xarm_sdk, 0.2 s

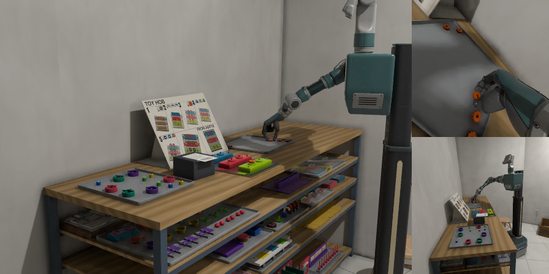R 451 -461 20, -1 0 -100, 100 -9 -1, 16, tips 15 31 125, 25 63 127, 6 61 126, -10 41 66, -21 39 59. Base. Camera 139 1825 484, 27 -94 -20, -96 -28 0
arm.set_servo_cartesian([450.9, -461.2, 19.9, -179.4, 0.3, 84.9])
arm.set_gripper_position(145)
arm.move_thumb(14.9, 30.7, 125.0)
arm.move_index(24.6, 62.8, 126.6)
arm.move_middle(6.2, 61.2, 125.7)
arm.move_ring(-9.6, 40.5, 65.7)
arm.move_little(-21.2, 38.7, 59.5)
base.move(0.0, 0.0, 0.0)

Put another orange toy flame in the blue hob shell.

arm.set_servo_cartesian([450.2, -461.1, 18.4, -179.2, 0.3, 84.9])
arm.set_gripper_position(14)
arm.move_thumb(15.0, 32.9, 123.8)
arm.move_index(23.9, 59.5, 125.3)
arm.move_middle(6.2, 57.0, 125.6)
arm.move_little(-21.7, 39.4, 58.8)
